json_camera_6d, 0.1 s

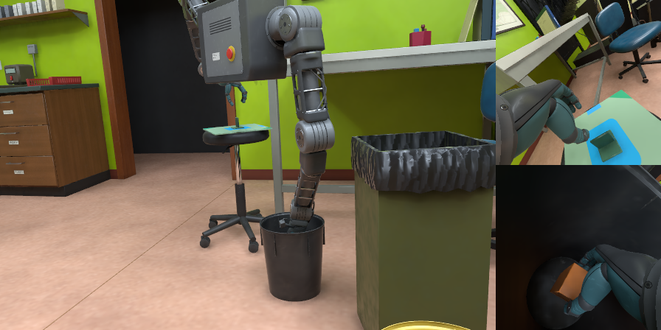R 171 367 1584, 16 98 -6, -35 12 93, 75, tips 15 2 124, 21 92 125, 4 93 125, -12 93 122. L -50 -310 2049, 24 94 23, -93 29 -23, 45, tips 15 -17 124, 21 -77 125, 3 -77 125, -12 -77 121. Base. Camera 792, -7 -98 -20
{"right": {"position": [0.171, 0.367, 1.584], "rotation": [-0.922, 0.129, -0.366, -0.352, 0.118, 0.929], "gripper": 0.075, "thumb": [0.015, 0.002, 0.124], "index": [0.021, 0.092, 0.125], "middle": [0.004, 0.093, 0.125], "ring": [-0.012, 0.093, 0.122]}, "left": {"position": [-0.050, -0.310, 2.049], "rotation": [0.287, 0.156, -0.945, -0.928, 0.289, -0.234], "gripper": 0.045, "thumb": [0.015, -0.017, 0.124], "index": [0.021, -0.077, 0.125], "middle": [0.003, -0.077, 0.125], "ring": [-0.012, -0.077, 0.121]}, "base": [0.000, 0.000, 0.000]}

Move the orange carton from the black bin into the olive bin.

{"right": {"position": [0.173, 0.376, 1.585], "rotation": [-0.922, 0.129, -0.366, -0.352, 0.118, 0.929], "gripper": 0.076, "thumb": [0.015, 0.001, 0.124], "index": [0.021, 0.092, 0.125], "middle": [0.004, 0.092, 0.125], "ring": [-0.012, 0.093, 0.122]}, "left": {"position": [-0.049, -0.310, 2.049], "rotation": [0.286, 0.155, -0.945, -0.928, 0.289, -0.234], "gripper": 0.045, "thumb": [0.015, -0.017, 0.124], "index": [0.020, -0.077, 0.125], "middle": [0.004, -0.077, 0.125], "ring": [-0.012, -0.077, 0.121]}, "base": [0.000, 0.000, 0.000]}
